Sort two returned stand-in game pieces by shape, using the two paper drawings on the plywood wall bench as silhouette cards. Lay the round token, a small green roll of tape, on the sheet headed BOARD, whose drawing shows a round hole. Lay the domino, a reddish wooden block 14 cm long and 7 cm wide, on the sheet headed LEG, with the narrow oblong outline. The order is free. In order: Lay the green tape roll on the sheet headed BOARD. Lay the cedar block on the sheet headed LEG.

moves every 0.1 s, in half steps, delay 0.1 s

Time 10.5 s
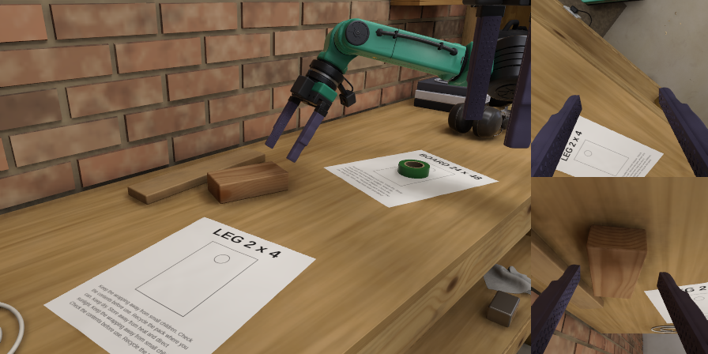C523 R506569445449582475543500410080e608529440 L553530348500600500497500400080e582483280

hold
hold
R494510497
R486524494
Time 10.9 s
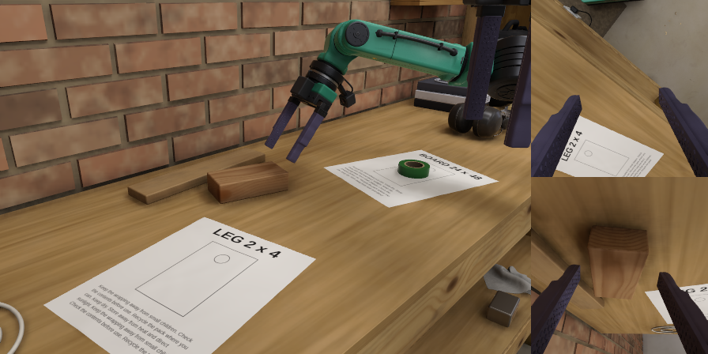C523 R506570446449582475543500410080e608529440 L553530348500600500497500400080e581483280

R479534490
R476538487
R478538485
R480534488
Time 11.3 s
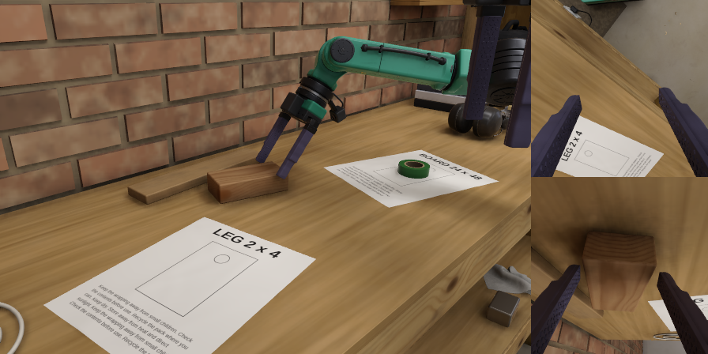C523 R500578443449582475544500410080e603530436 L553530348500600500497500400080e581483280

R487522493
R493512496
R499504496
R501500499
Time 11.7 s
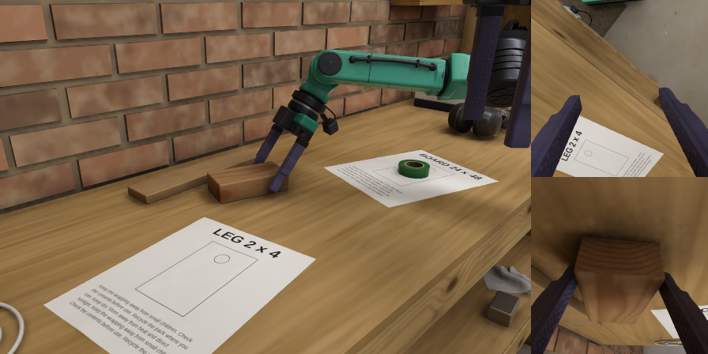C523 R497583442449582475544500410080e599530431 L553530348500600500497500400080e581483280

hold
R501498499499500501460
R503498497499500501460
R504498499500500500460
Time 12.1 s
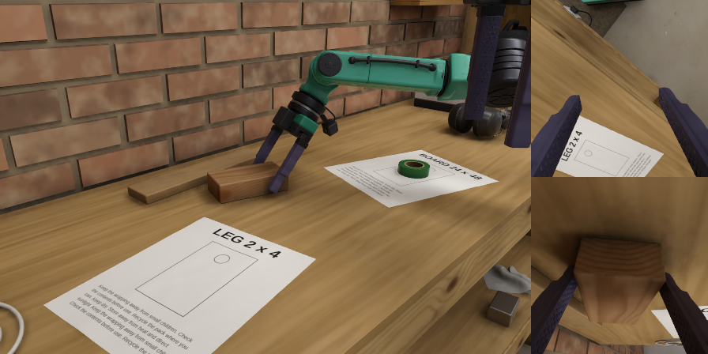C523 R497583442448582475544500410078e599530431 L553530348500600500497500400080e582483280

R503498500500500500460
R503498500500500500490
R504498499500500500490
R504496499500500500490
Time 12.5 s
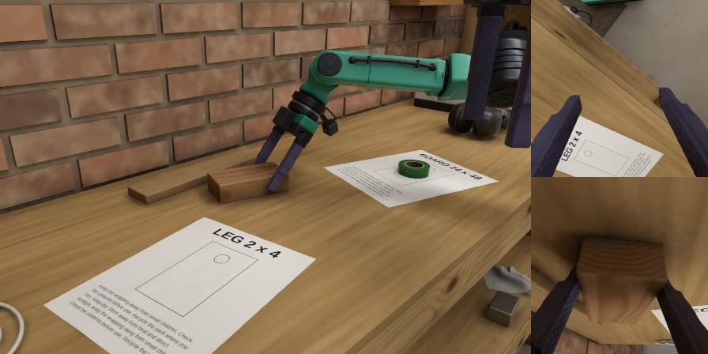C523 R497583442448582475544500410070e598530431 L553530348500600500497500400080e581483280

R503486500
R503472500
R503456497
R504446499
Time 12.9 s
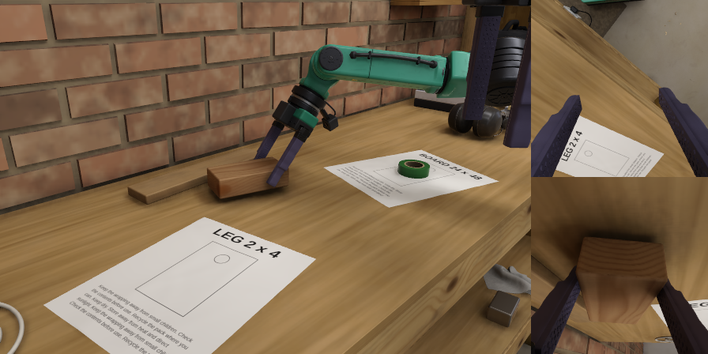C523 R497579442449582475544500410070e599529432 L552530348500600500497500400080e581483280

R503452497
R501464499
R501480499
hold
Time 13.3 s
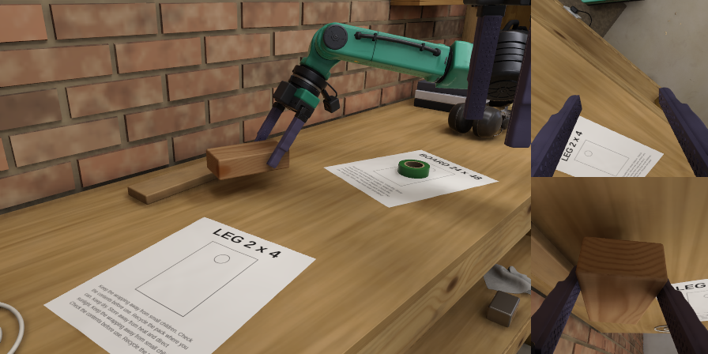C523 R497571442448582475544500410070e599527433 L553530348500600500497500400080e582483280

hold
hold
R504496499
R504496496
R499496482500502500500
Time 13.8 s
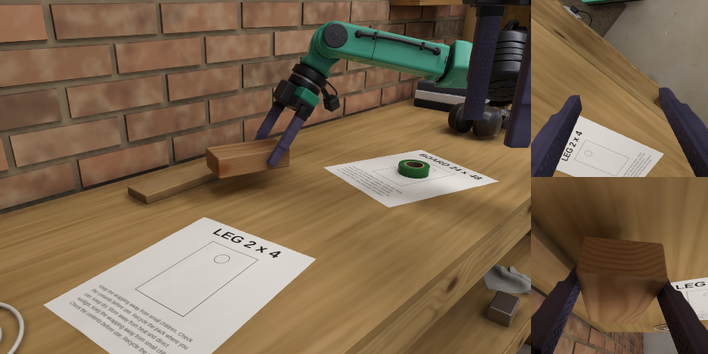C523 R497570442448582475544500410070e599527434 L553530348500600500497500400080e581483280

R495496463500504500500
R491498436501506501500
R487498418500508503500
R486496405499510501500
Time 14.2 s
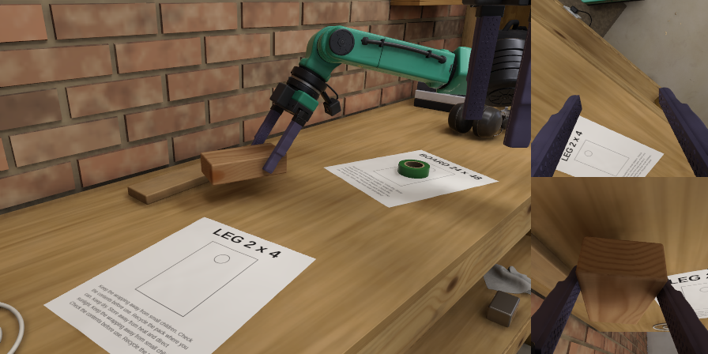C523 R495571432447582478540500408070e600530433 L553530348500600500497500400080e582483280

R485496398500510500500
R482496398500510500500
R482496398499510501500e477508461
R483498399499510501500e477504459
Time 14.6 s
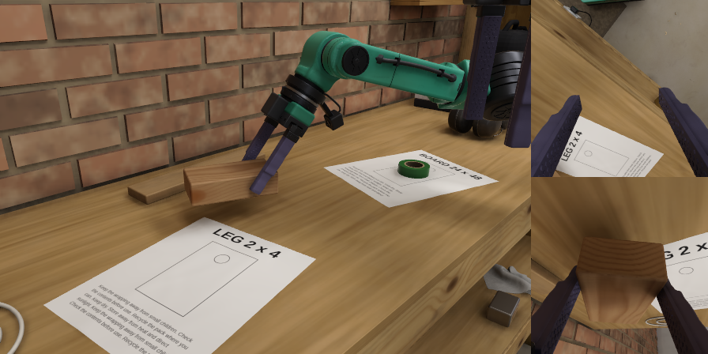C523 R491570410446582482532500405070e598534426 L553530348500600500497500400080e582483280

R485498401499510501500
R486498399499510501500
R485500401501510501500
R483514405501510501500
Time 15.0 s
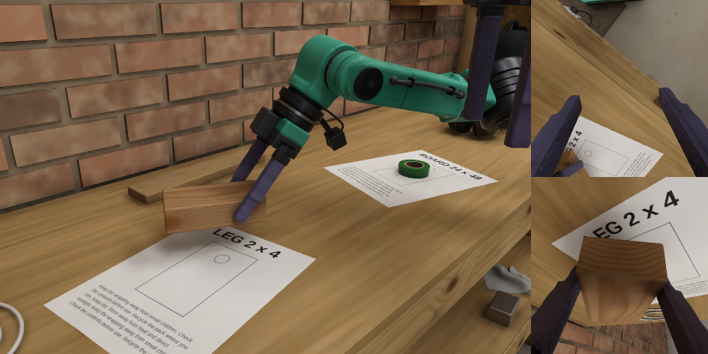C523 R486571385445582487523500403070e591535412 L553530348500600500497500400080e581483280

R486530416499508501500
R494542445499504501500
R499544476500502503500
R503536494
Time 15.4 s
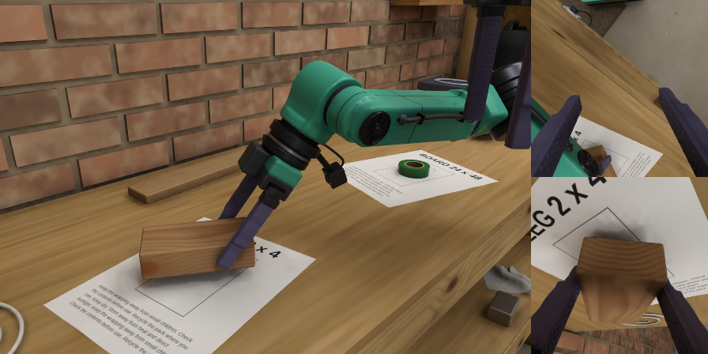C523 R484578372444582489519500402070e588535402 L552530347500600500497500400080e581483280

R504522501
R503508503
R503500500
hold
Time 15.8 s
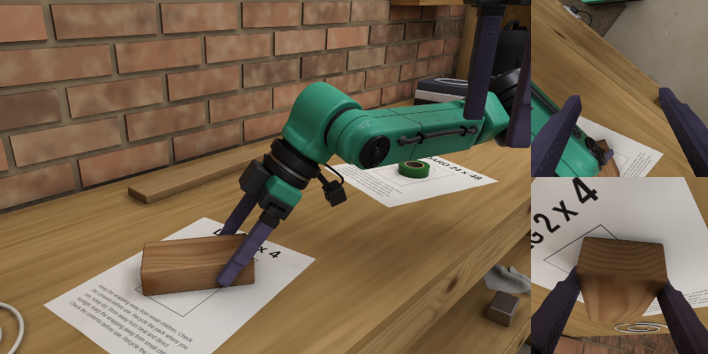C523 R484583372443582489519500402070e589536401 L553530348500600500497500400080e582483280

hold
R503498503
hold
R503498503
R504498504
hold
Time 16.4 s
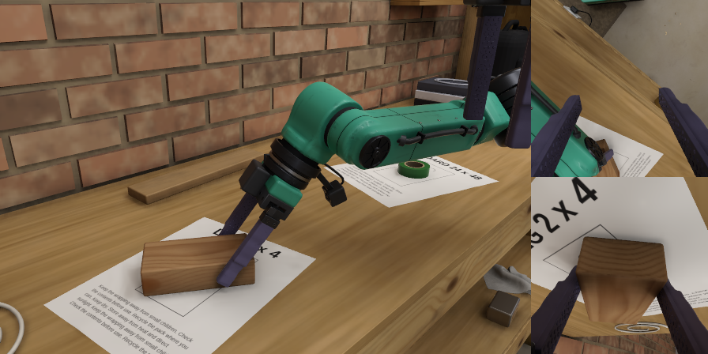C523 R484583372443582489519500402070e589536401 L553530348500600500497500400080e581483280

hold
hold
R501500501500502500510
hold
hold
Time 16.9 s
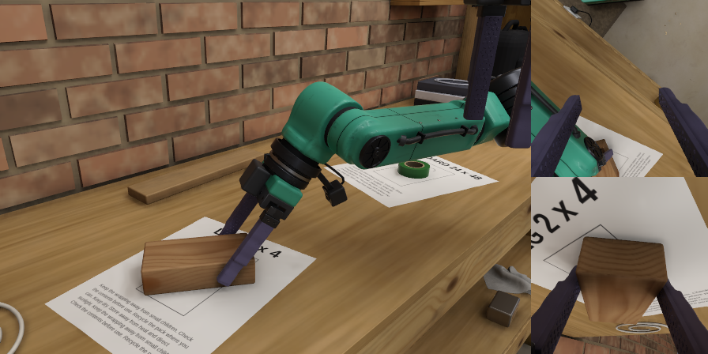C523 R484583372443582489518500402079e589537401 L553530348500600500497500400080e581483280

hold
R507488502
R514472503
R521452505
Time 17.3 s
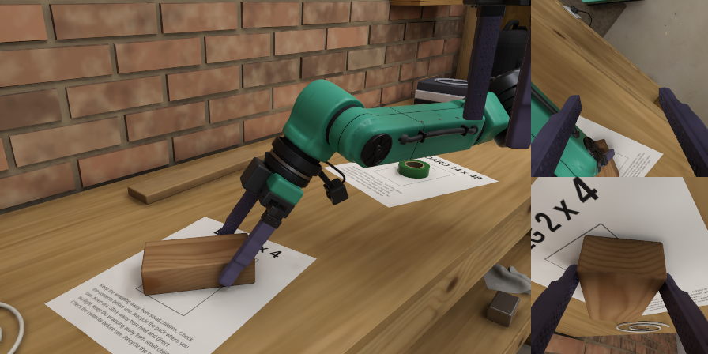C523 R485581372443582490518500402080e589537401 L552530348500600500497500400080e581483280

R528430506
R532416508
R534412506e497484528
R531424506
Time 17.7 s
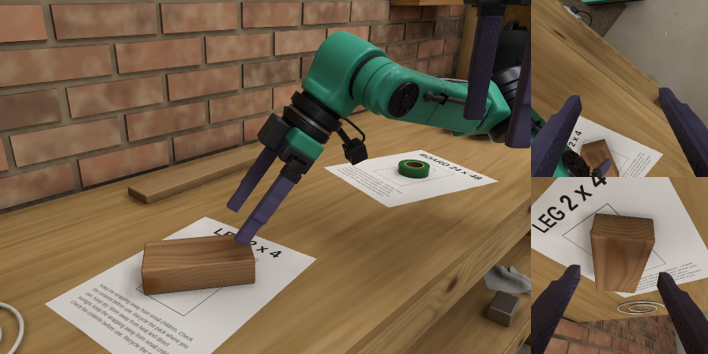C523 R491566373443581490518500402080e591537407 L553530348500600500497500400080e582483280

R523444506
R513466502
R506484500
hold
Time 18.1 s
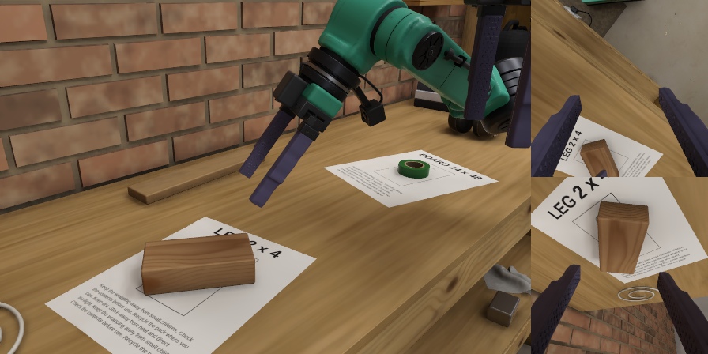C523 R494555374443582490518500402080e590535411 L553530348500600500497500400080e581483280

hold
hold
hold
hold
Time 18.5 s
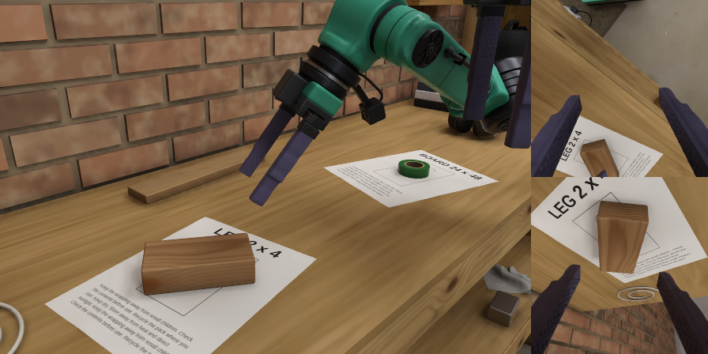C523 R494555374443582490518500402080e590535411 L553530348500600500497500400080e581483280

hold
hold
hold
R503498500
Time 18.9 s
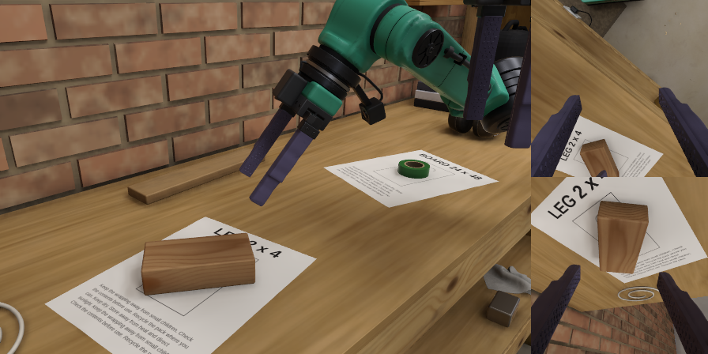C523 R494555374443582490518500402080e590535411 L553530348500600500497500400080e581483280

done
